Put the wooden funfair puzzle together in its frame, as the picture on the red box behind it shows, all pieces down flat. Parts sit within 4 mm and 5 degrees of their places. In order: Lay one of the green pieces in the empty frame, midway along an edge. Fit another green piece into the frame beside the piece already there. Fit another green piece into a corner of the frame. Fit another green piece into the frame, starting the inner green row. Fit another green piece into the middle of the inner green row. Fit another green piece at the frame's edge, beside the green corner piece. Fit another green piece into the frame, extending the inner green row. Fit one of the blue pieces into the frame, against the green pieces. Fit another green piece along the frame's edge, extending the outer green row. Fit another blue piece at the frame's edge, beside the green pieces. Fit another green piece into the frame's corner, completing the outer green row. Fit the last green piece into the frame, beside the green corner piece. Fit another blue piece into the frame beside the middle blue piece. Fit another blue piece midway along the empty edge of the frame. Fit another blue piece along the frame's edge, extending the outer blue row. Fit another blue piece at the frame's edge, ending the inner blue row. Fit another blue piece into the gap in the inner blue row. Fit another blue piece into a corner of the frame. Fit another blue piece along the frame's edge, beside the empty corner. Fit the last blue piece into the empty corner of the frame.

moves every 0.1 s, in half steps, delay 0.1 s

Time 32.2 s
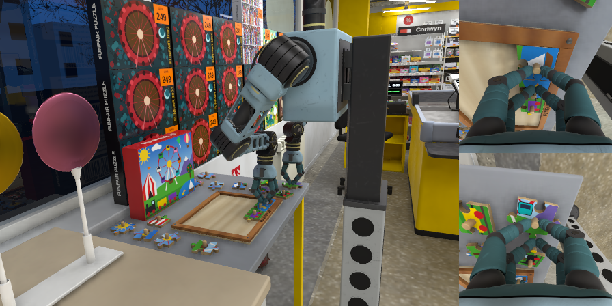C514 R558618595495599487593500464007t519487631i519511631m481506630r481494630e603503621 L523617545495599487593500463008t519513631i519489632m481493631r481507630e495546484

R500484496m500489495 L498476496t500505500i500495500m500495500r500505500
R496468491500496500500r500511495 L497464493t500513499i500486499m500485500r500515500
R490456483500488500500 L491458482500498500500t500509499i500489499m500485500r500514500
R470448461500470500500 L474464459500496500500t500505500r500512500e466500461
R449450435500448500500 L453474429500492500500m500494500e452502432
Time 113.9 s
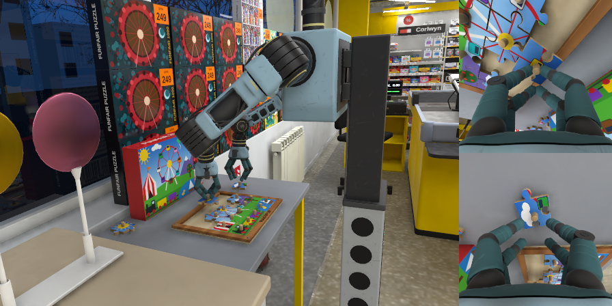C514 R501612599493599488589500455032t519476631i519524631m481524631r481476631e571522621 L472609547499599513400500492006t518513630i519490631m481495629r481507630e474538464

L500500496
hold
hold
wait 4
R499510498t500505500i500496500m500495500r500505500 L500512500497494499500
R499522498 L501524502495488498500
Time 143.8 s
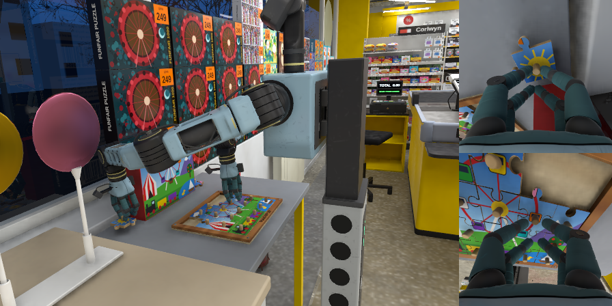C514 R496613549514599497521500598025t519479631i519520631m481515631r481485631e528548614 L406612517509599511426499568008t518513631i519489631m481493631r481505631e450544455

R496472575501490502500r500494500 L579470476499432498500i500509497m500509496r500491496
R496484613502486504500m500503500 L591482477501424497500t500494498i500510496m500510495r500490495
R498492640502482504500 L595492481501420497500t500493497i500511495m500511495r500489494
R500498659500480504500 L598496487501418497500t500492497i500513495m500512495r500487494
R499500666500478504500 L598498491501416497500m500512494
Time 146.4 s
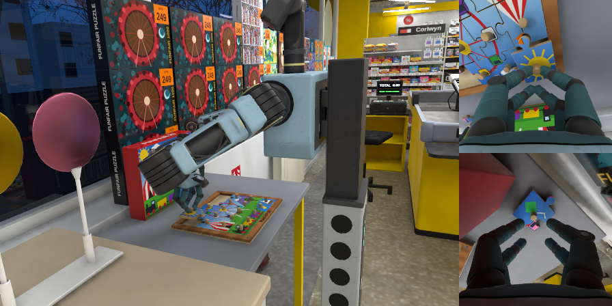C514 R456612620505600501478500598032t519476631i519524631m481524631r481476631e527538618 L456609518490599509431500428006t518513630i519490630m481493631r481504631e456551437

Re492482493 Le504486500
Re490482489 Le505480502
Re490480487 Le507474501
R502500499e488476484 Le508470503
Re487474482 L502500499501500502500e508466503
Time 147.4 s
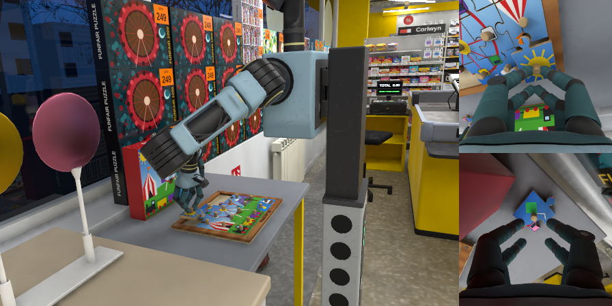C514 R455612620505600501478500598032t519476631i519524631m481524631r481476631e524530613 L456609519490599510431500428006t518513630i519490630m481493631r481504631e459542438

R504498498e483472468 Le511462508
Re483476468 L501498497e508466507
Re484480470 Le508470507
Re486484476 Le505476506
L502496499
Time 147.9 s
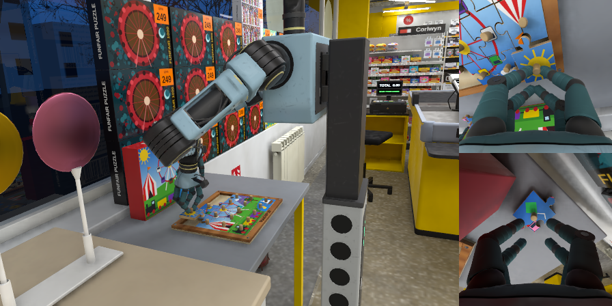C514 R456612620505600501478500598032t519476631i519524631m481524631r481476631e521524608 L456609518490599510431500428006t518513630i519490630m481493631r481504631e461535439

hold
R502496499
hold
hold
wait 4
R503510496t500505500i500495500m500495500r500505500 L502512499
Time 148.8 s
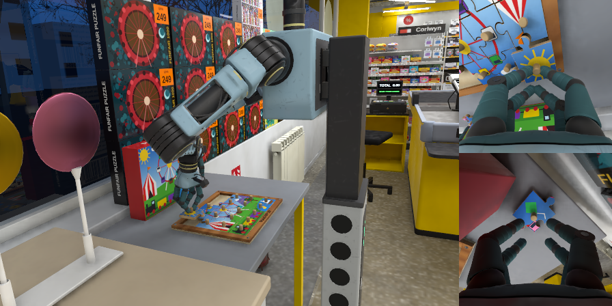C514 R455612620505600501478500597032t519476631i519524631m481524631r481476631e520523606 L456609518490599510431500428006t518513630i519490630m481493631r481504631e461533439

R505520496 L502524499
R504530494m500495500r500505500 L502530499
R504530494t500505500i500495500m500495500r500505500e482516462 L502528499
R505524496t500504500i500495500m500495500r500505500e484514466 L502520499
R503514496t500504500i500495500m500495500r500505500e487508473 L502514499
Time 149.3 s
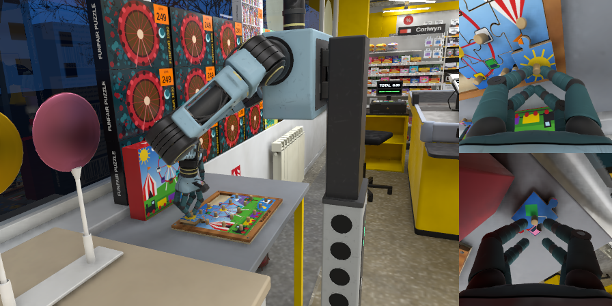C514 R456617620505600501478500597020t519482631i519519631m481518631r481482631e519525603 L456613519490599510431500428006t518513630i519490630m481493631r481504631e462535440

R504506498t500505500i500495500m500495500r500505500e492506484 L501508497500498500500
Ri500495500m500495500r500505500e496502491
Rt500504500i500495500m500495500r500505500 L501502497500500500500
Rt500505500i500495500m500495500r500505500 L504502498500502500500
Rt500499500i500501500m500495500r500505500 L504502498500504500500
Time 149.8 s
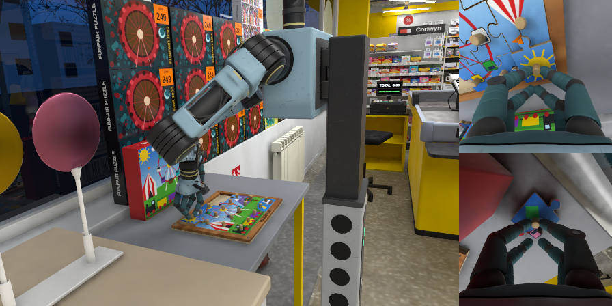C514 R456618620505600501478500597009t519487631i519513631m481511631r481489631e517526600 L456615518490599510431500427006t518513630i519490631m481493631r481504631e462535441

Rt500499500i500501500m500495500r500505500 L504500500
Rt500501499i500498499m500497500r500503500 L503500501500500500500
Rt500506499i500492498m500496498r500504498 L501500502500496500500
Rt500509497i500487495m500491495r500508495 L499500503
Rt500510496i500485493m500488493r500511493 L498500501
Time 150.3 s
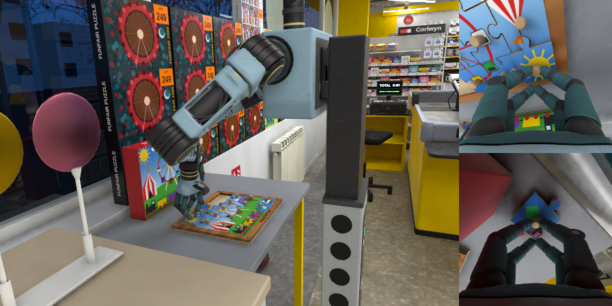C514 R456618620505600501478500598008t519488631i519513631m481507631r481493631e517526600 L456615519490599510431500427006t518512630i519490630m481493631r481504631e462535441

Rm500489494r500511494 L499498498500502500500
Rt500509496i500485494 L499498498500504500500
L501498497
L504500498
L504504498500498500500
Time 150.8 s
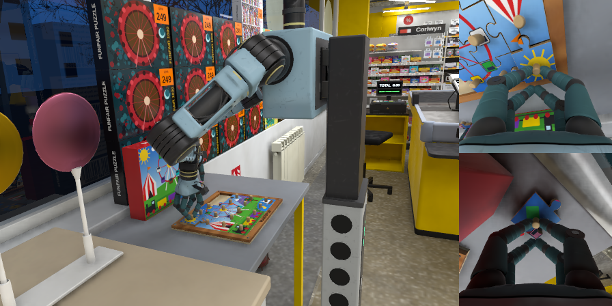C514 R456618620505600501478500598006t519489631i519512631m481505630r481494630e517526600 L455615519490599510431500428006t518512630i519490630m481493631r481504631e462535441

L504508498
L502508499
L502508499
hold
hold
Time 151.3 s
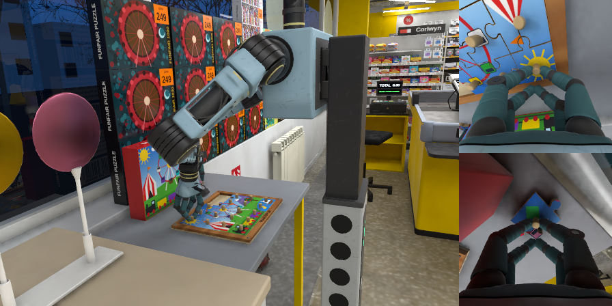C514 R456618620505600501478500598006t519489631i519512631m481505630r481494630e517526600 L456617518490599509431500427006t518512630i519490630m481493631r481504631e463536441

hold
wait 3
R505496497 Lt500493498i500514494
hold
hold
hold
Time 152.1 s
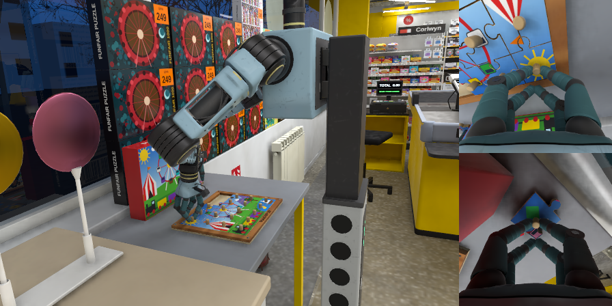C514 R456618620505600501478500598006t519489631i519512631m481505630r481494630e518526601 L456617518490599509431500427006t518513631i519490630m481493631r481504631e463536441

hold
R504490498 L502498499t500495498i500510496m500509496r500491496
R504482498 L502494499t500498500i500503499m500503499r500497499
R507468497500504500500 L502486499t500501500i500499500m500499500r500501500
R516456492500510500500 L502476499t500503500i500497500m500497500r500503500
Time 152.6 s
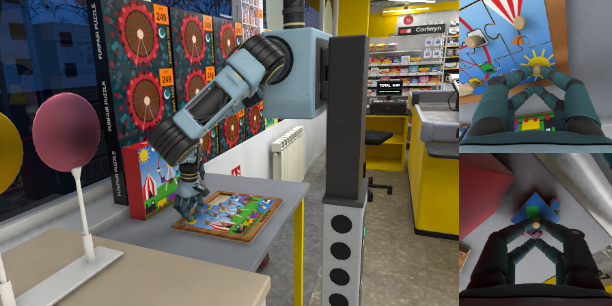C514 R456617620505600501478500598006t519489631i519512631m481505630r481494630e519525602 L456617518490599509431500427008t518514631i519490631m481492631r481505631e463536441

R540448481500524500500 L504464494t500505500i500495500m500495500r500505500
R568448466500538500500 L506458484t500514500i500486500m500485500r500518500
R593458440498556501500 L515462457500502500500t500509500i500489500
R608470415498572501500 L524472429499504498500t500505500
R604484389498582501500 L534484395
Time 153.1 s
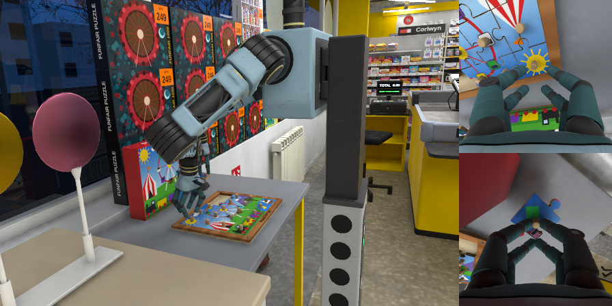C514 R466608614505600501499499600006t519489631i519512631m481505630r481494630e530520616 L457610515490599510431500428031t518525631i519478631m481479631r481520632e462533438

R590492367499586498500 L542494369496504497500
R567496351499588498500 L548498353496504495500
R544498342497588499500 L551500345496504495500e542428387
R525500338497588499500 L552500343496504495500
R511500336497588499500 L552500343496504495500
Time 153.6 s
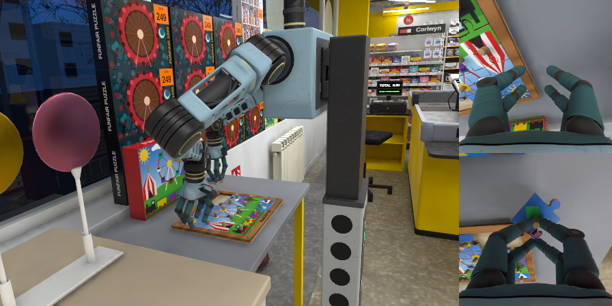C514 R480607588504600498554500584006t519489631i519512631m481505630r481494630e540520622 L465609490492599508429500430032t518524631i519476631m481476631r481524631e468525417

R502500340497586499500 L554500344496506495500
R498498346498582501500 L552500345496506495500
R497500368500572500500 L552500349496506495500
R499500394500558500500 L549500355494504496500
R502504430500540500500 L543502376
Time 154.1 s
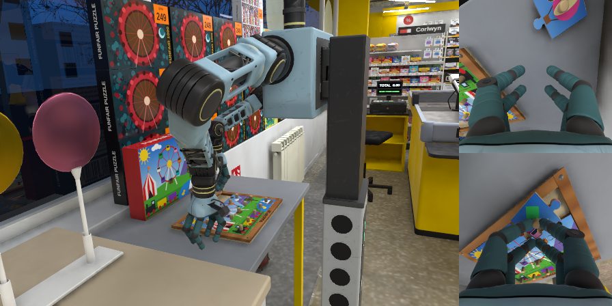C514 R480607558503600496589500545006t519489631i519512631m481505630r481494630e532529612 L475609459495600506427501432032t518524631i519476631m481476631r481524631e479506400

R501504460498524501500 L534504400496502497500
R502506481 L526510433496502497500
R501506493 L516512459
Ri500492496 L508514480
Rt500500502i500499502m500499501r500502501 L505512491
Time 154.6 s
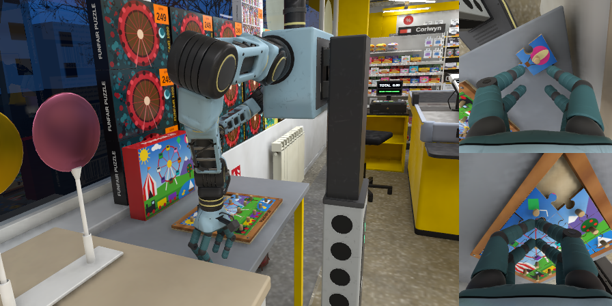C514 R480608551502600495595500532000t519494629i519506629m481505630r481494630e529532607 L480611443497600504426500433032t518524631i519476631m481476631r481524631e485495395

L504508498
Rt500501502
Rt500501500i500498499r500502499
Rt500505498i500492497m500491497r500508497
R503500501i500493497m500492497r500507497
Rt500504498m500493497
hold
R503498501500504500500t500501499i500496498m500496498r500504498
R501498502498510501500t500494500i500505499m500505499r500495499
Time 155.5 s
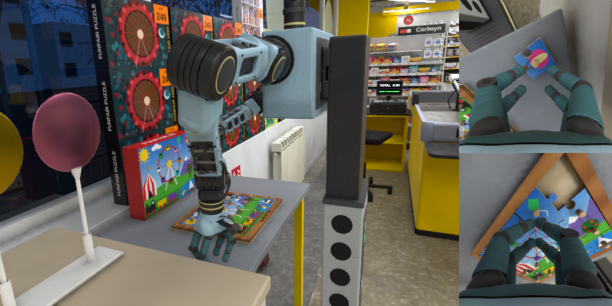C514 R480609551502600495595500532000t519494631i519506631m481506632r481494631e529532607 L480612442497600504426500433032t518524631i519476631m481476631r481524631e485496395

R497500504496526500500t500485501i500515500m500515500r500485500
R494500505493550499500t500484500i500518500m500518500r500482500
R492502506488568499500m500514500r500486500
R492500506488576499500
R493500508489568501500
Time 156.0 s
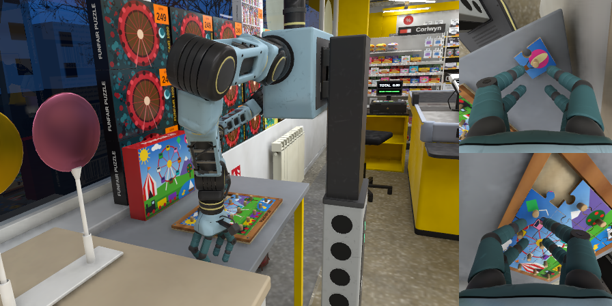C514 R479609551501600492599500511026t519478631i519521631m481521632r481479631e531534608 L480612442497600504426500433032t518524631i519476631m481476631r481524631e485496395

R496500506492550502500
R498500505494530501500
hold
R501500502
R503500501500502500500
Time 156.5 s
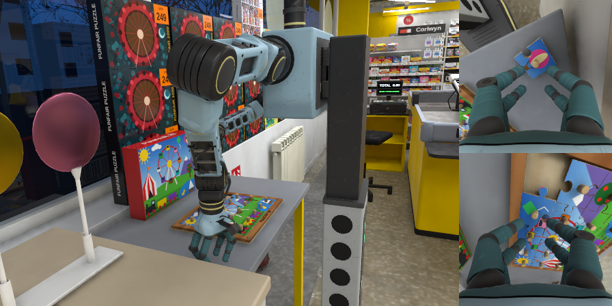C514 R477609552497599486598500478032t519476631i519524631m481524631r481476631e535535609 L480612442497600504426500433032t518524631i519476631m481476631r481524631e485496395

hold
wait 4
R501500502
R500500504
hold
hold
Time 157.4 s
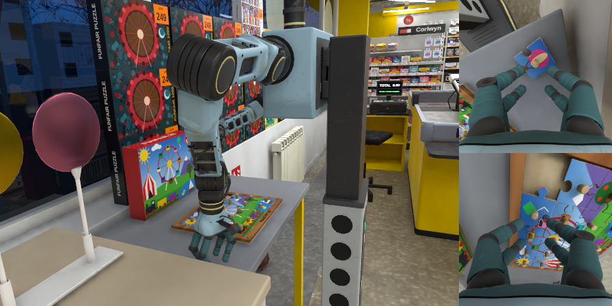C514 R477609552497599486597500477032t519476631i519524631m481524631r481476631e535535608 L480612442497600504426500433032t518524631i519476631m481476631r481524631e485496395

R503500501
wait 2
R503502501497500499500t500504500i500495500m500495500r500505500
R501504502495500498500
R499506503491500495500t500504500i500495500m500495500
R500508504488500493500t500504500i500495500m500495500r500505500
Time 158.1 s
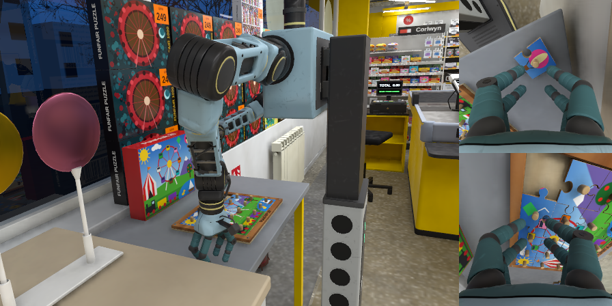C514 R477609553498599485597499477026t519479631i519521631m481521631r481479631e535536609 L480612442497600504426500433032t518524631i519476631m481476631r481524631e485496395

R500510504485500492500t500504500i500495500m500495500r500505500
R500512504485500492500t500504500i500495500m500495500
R501514502488500493500t500504500i500495500m500495500r500505500
R503514501491500495500t500504500i500495500m500495500r500505500
R503516501t500504500i500495500m500495500
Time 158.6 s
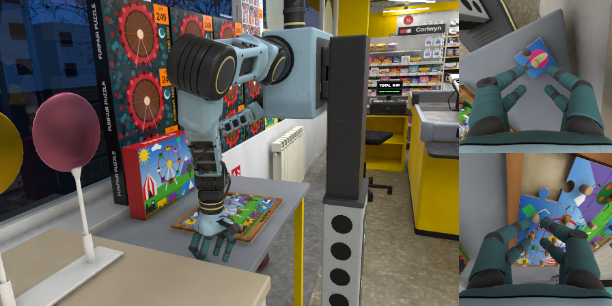C514 R477612553503597477597492478014t519484631i519515631m481514631r481485631e535536608 L480612442497600504426500433032t518524631i519476631m481476631r481524631e485496395

R503516501497500499500t500504500i500495500m500495500r500505500
R502512499t500504500i500499500m500495500r500505500
R504510498t500499500i500500499m500495500
Rm500495500r500505500
Rt500502500i500497499m500499500r500501500
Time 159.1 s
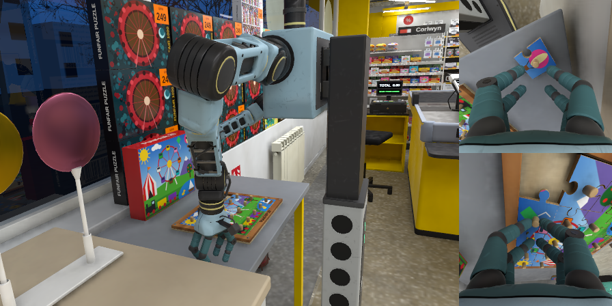C514 R477614553504597474597490478009t519488631i519513632m481507631r481491631e535537607 L480612442497600504426500433032t518524631i519476631m481476631r481524631e485496395

Rt500506498i500492497m500495497r500505497
Rt500509497i500487496m500490495r500509495
R503494501t500510496i500485494m500488493r500512494
R503488501
R501476502
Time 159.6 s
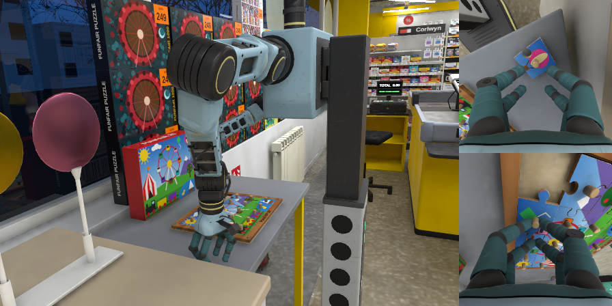C514 R477615553504597475597490478007t519488631i519511631m481505630r481493630e535537607 L480612442497600504426500433032t518524631i519476631m481476631r481524631e485496395

R503468501
R503464496507500506500
R504466494515502508500
R505476491521502512500
R504488489521502512500
